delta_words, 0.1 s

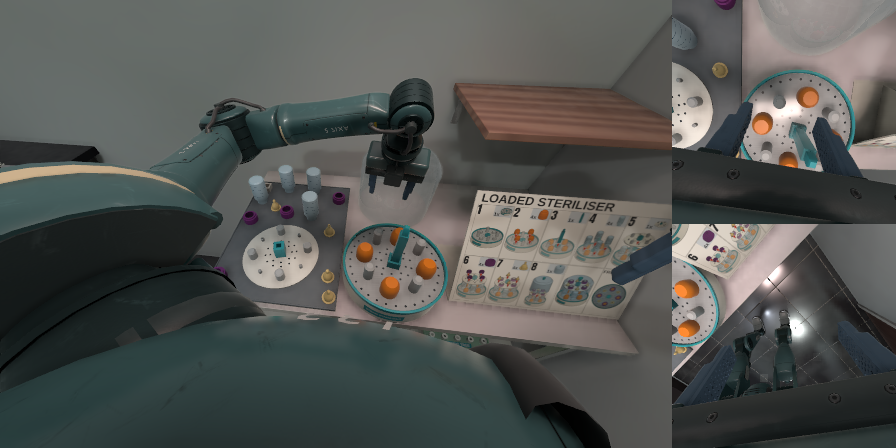R 394 239 97, 0 100 0, 80 0 -59, 110. L 122 336 398, 6 96 27, 96 1 -27, 66. Base. Head 36 49. Camera 597, 0 75 66, 100 0 0

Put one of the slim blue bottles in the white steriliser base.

R right 0 L left 28 down 3 away 45 tipnear 3 ccw 2
